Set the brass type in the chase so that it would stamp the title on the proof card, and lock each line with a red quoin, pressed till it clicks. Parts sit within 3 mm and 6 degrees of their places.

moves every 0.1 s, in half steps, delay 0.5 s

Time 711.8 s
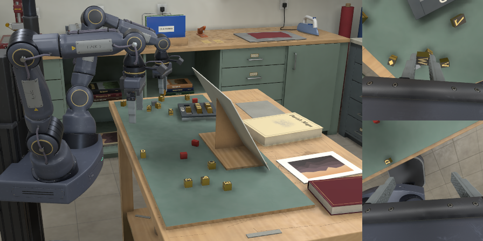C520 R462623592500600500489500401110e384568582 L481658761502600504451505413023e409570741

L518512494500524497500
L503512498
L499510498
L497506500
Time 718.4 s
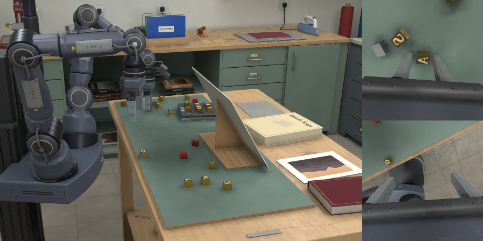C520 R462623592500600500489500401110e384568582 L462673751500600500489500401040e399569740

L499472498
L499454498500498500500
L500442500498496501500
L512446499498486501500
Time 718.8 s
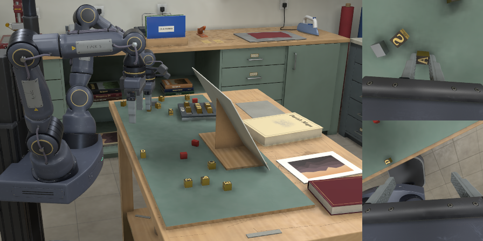C520 R462623592500600500489500401110e384568582 L462673751500600500489500401023e399569740

L526460499498470501500
L548476495497442500500
L567486494496420498500
L579492493496406498500
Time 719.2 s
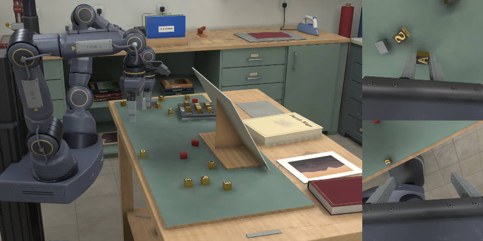C520 R462623592500600500489500401110e384568582 L462668751500600500489500401023e396568740

L584494494496402498500
L586496492496400495500
L587498494498398494500
L587500494498398494500
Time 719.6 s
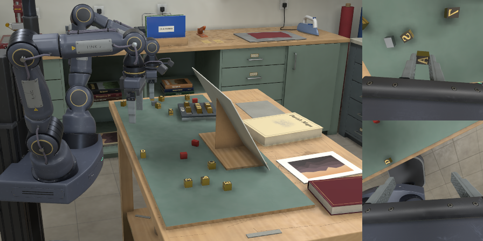C520 R462623592500600500489500401110e384568582 L467659751500600499512499401023e397568740

L583504495498402494500
L569504497499416496500
L555504497499434496500
L532508499500460497500
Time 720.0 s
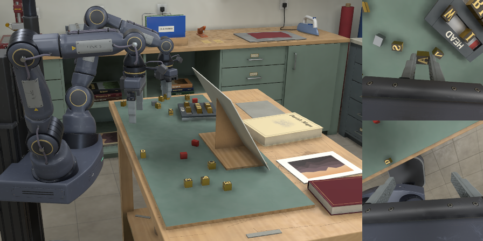C520 R462623592500600500489500401110e384568582 L485658749502600497572496430023e411570740

L512512499500482497500
L500512500
L497512500
hold
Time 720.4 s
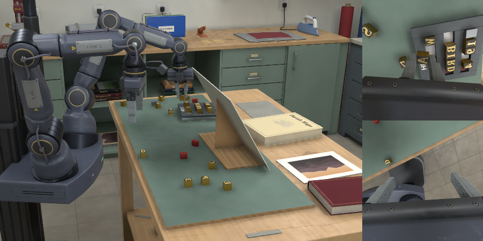C520 R462623592500600500489500401110e384568582 L502659748507600499599493491023e424574737

hold
hold
L497508500
L496518501
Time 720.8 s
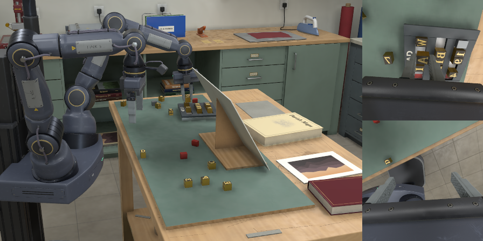C520 R462623592500600500489500401110e384568582 L506662747509600501599491510023e428575736

L497522502501500502500
L498516501
L496510498
L492508499
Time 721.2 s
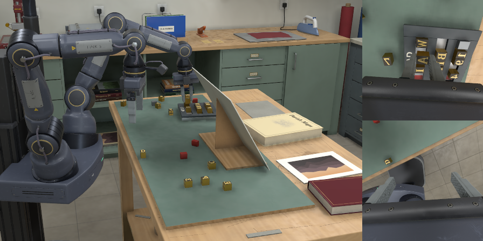C520 R462623592500600500489500401110e384568582 L506663747509600501599491510023e429575736

L494506499500500503500
L498506501499500508500
L499508506499500513500
L499506508499500513500
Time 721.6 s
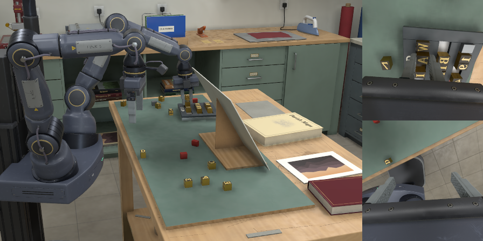C520 R462623592500600500489500401110e384568582 L506667748508600501599492510023e430576736

hold
hold
hold
L498500501500500500510
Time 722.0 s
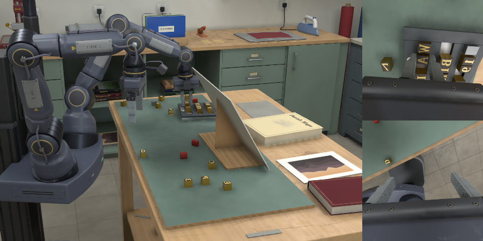C520 R462623592500600500489500401110e384568582 L505669748504600501599496510023e432577736

L498500501500500500508
hold
hold
hold
hold
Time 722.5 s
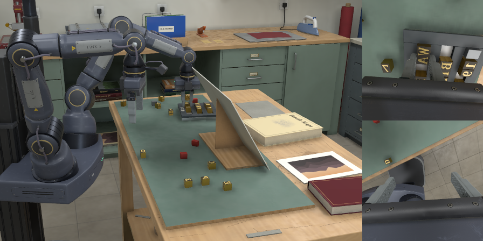C520 R462623592500600500489500401110e384568582 L505670749500600500600500510023e435579736

R496498495500502500500 L497492500
R491498487500506500500 L497480500
R480496462500514500500 L498468497500500500509
R464494430500526500500 L496458495500502500500
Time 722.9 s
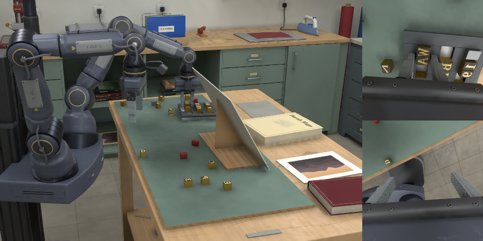C520 R462623592500600500489500401110e384568582 L505670749500600500600500510031e435579736

R453496408500536500500 L491462477500508500500
R449500399500540500500 L481474450500518500500
R459504419500532500500 L472486419500528500500
R473504448500522500500 L465490397500536500500
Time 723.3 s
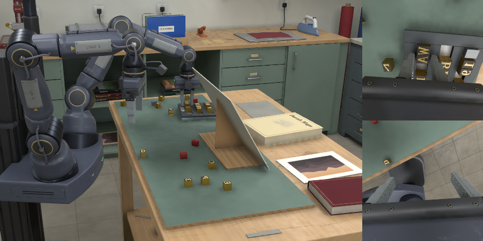C520 R461623590500600500487500401110e384568582 L505668749500600500600500510031e435578736

R484504474 L461490380500542500500
L458492380500544500500
L456492374500544500500
L457494378498542501500
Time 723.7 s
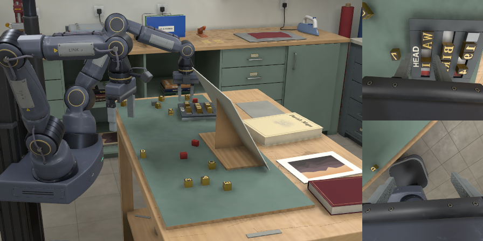C520 R452623572500600501463500407110e375568582 L503661742500600500600500501040e431576735

R500498500 L458496380498542501500
L457496376498544501500e503498483
L460498379500544500500
L458498380500544500500
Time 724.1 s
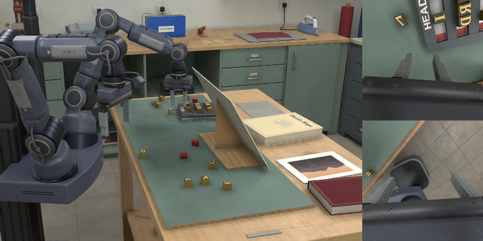C520 R449624567500600501457501410110e373568583 L495660718500600501596500471040e424572731

L456500374498544501500
L454502375498544501500
R497498502500502500500 L457504378498542501500
R497498502 L458504377497544500500
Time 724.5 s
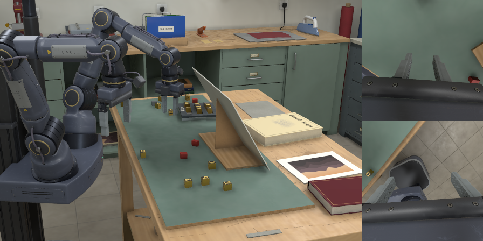C520 R450624566500600501457500410110e373569583 L486659692500600501583500444040e422570728

L458504377497544500500
L458506380500542500500
L459508384500540500500
L465508400498536501500
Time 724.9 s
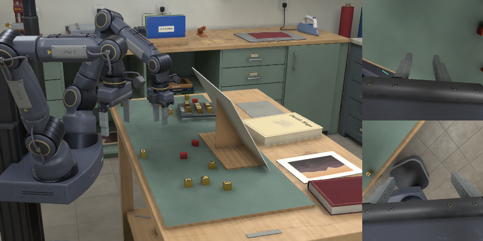C520 R450624566500600500457500410110e373569583 L477659667500600501561501421040e426571720

L473514428497526500500
L484524457497516500500
L494536485499506498500
L497546500500502500500
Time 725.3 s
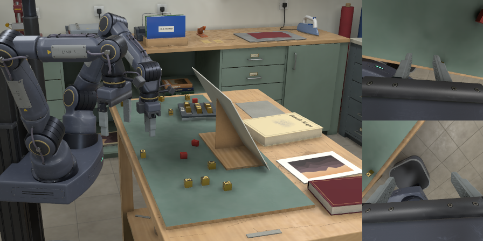C520 R449624567500600500456500410110e373569583 L468661641500600501534501406040e432573707

L497544502
L500530503e515510497
L500514503
L500506503
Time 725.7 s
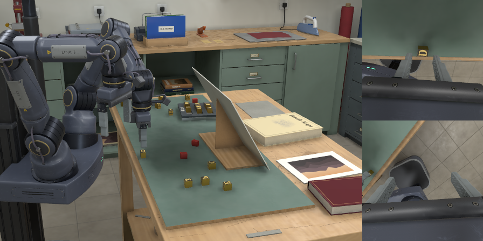C520 R449624566500600501456500410110e373569583 L463665628500600500518500402040e435576695

hold
hold
hold
hold
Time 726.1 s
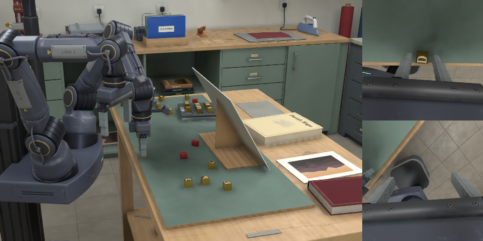C520 R449624566500600501456500410110e373569583 L463673628500600500517500401040e438578693

hold
L500498503
hold
hold
hold
L498498501500500500460
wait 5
L498492504
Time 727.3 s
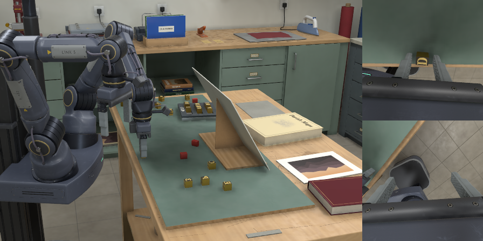C520 R449624566500600501456500410110e373569583 L464673628500600500517500402040e438579693

L498480504
L498462501
L498444501
L502440513500506500500
L509452533500512500500
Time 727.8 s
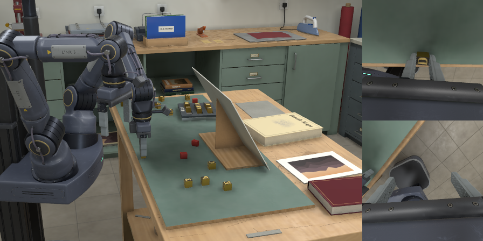C520 R449624566500600501456500410110e373569583 L464673628500600500517500402023e438579693

L520470562500524500500
L529482592502536499500
L539488615503546500500
L542490623503550500500
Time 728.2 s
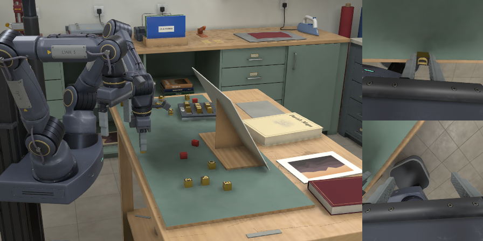C520 R450624566500600501456500410110e373569583 L463666628500600500517500402023e436577695

L542490627504550499500
L541492626503550498500
L542494627503552498500
L543496624503550498500
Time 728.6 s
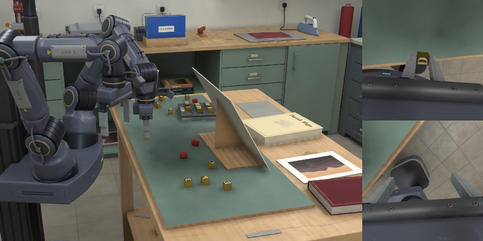C520 R450624566500600501456500410110e373569583 L468659639500600500501500400023e434574705

L544498626503552498500
L544498626503552498500
L544498626503552498500
L544500626503552498500
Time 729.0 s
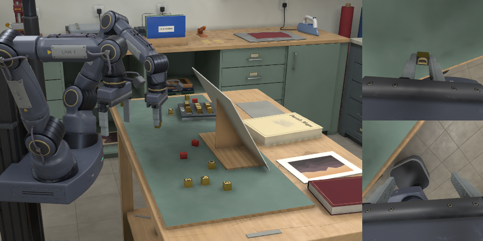C520 R449624567500600501456500410110e373569583 L477657665501600502466502406023e430573722

L543504624503552498500
L541504626502552496500
L543506624502550496500
L543506624502552496500e510520537
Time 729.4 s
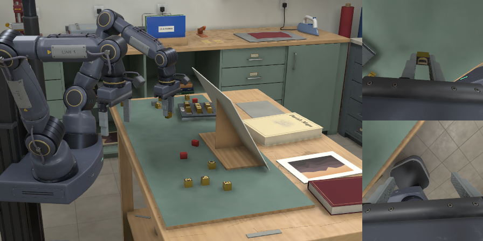C520 R449624567500600501456500410110e373569583 L487657690503600503435504424023e425573733

L539508612503548498500
L532506595500540497500
L521508564500528497500
L510510535
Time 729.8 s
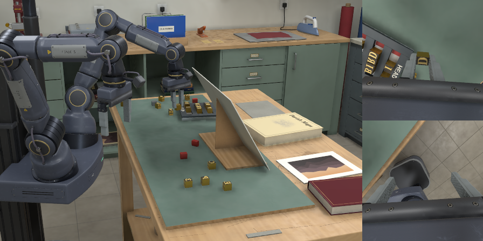C520 R450624567500600501456500410110e373569583 L496658716505600502412506452023e423574740

L504512512502506499500
L500512503
L497510500
hold
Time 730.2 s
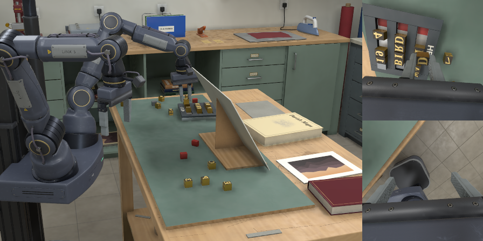C520 R450623567500600501456500410110e373569583 L505660739508600501402508483023e426578747

hold
hold
hold
hold
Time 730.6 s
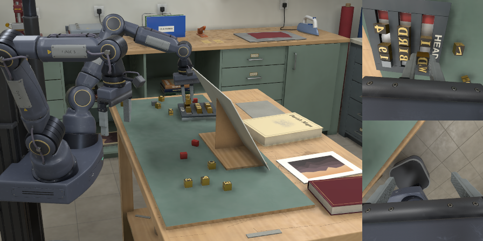C520 R450623567500600500456500410110e373569583 L507662744508600501401509491023e427580748

L499498498
hold
L499498498
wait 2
L497506500
L497516500
L497520500
L497516500
L494512499
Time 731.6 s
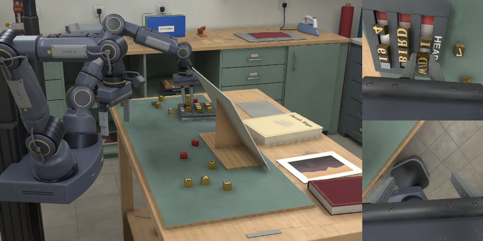C520 R450623567500600500456500410110e373569583 L506663743509600501401509490023e427580748

L492508499
L494506499501498504500
L499506498500500510500
L500510500499500513500
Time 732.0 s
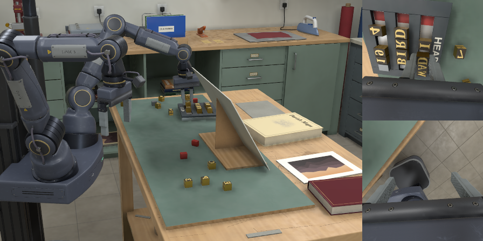C520 R450623567500600500456500410110e373569583 L506666743509600501401509490023e428581748

L500506500498500511500
L499502498
L499500498500500503500
hold
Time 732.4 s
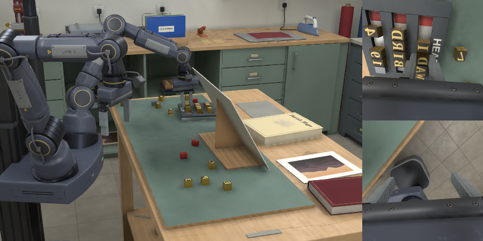C520 R449623567500600500456500410110e373569583 L506668743508600501401508490023e428581749

hold
L497500500500500500510
L497500500500500500508
hold
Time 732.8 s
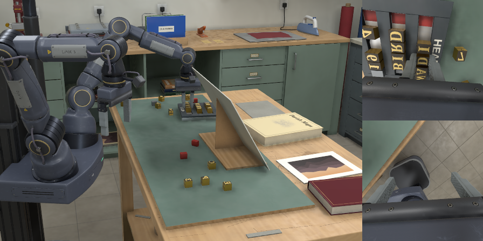C520 R450623567500600500456500410110e373569583 L506670743500600500401500490023e433583749

hold
hold
hold
hold
L500488500
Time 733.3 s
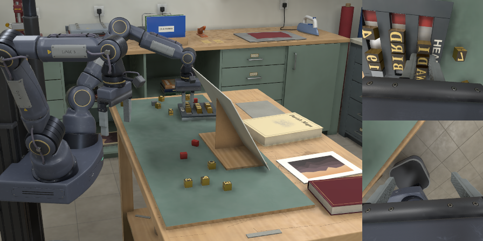C520 R450623567500600500456500410110e373569583 L506670743500600500401500490023e433584749

L500476500500500500509
L498464501500498500500
L498458504500494500500
L499468513500476500500
L498484521500454500500
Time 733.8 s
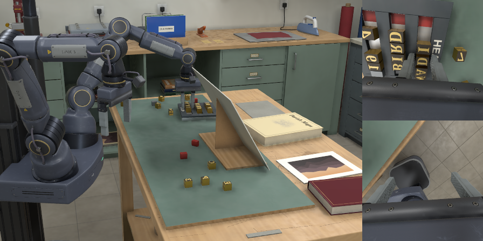C520 R450623567500600500456500410110e373569583 L506670743500600500401500490031e433584749

L497494534500430500500
L498496541500414500500
L500498542499414498500
L499500536500426500500
